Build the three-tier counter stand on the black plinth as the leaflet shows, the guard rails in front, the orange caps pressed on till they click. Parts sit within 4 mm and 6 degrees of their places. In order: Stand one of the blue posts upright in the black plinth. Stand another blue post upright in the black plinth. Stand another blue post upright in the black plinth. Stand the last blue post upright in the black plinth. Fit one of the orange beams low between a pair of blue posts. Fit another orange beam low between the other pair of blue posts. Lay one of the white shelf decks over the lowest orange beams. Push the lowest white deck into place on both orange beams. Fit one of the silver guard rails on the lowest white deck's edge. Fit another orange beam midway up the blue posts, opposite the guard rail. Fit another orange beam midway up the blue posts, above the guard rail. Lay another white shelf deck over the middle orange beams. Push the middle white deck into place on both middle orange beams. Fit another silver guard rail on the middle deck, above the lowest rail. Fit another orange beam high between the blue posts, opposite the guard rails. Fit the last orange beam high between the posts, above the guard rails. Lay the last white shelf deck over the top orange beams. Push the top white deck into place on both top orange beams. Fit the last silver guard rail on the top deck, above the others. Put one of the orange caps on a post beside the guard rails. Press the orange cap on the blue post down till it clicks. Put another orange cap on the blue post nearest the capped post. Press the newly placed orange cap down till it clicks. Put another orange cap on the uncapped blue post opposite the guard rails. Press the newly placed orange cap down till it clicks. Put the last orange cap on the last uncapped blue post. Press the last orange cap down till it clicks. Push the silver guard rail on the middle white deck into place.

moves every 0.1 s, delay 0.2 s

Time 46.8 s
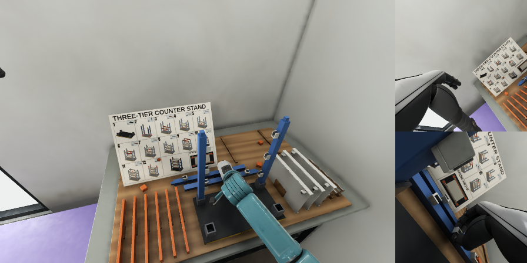C537 R532646356527591533474474593010t517535623i523559624m507560623e569619260 L423523301500600500528500404096t515512623i521394624m504394625e382521248 E484538

R499487500
R499478501
R500471500502499498500
R500460499505498492500
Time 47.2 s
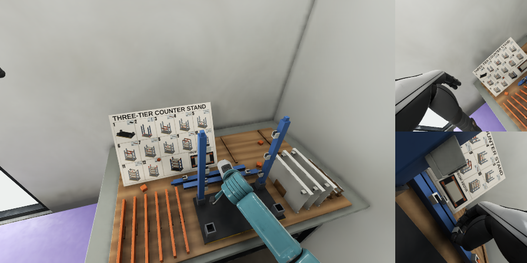C537 R532644356527591533474474593009t518534623i523559623m507559622e569619260 L423523301500600500528500404096t515512623i521394624m504394625e382521248 E484538

R500452497507496487500
R499449495511494481500
R499451494513493477500e508495513
R499456492514494476500e510495512
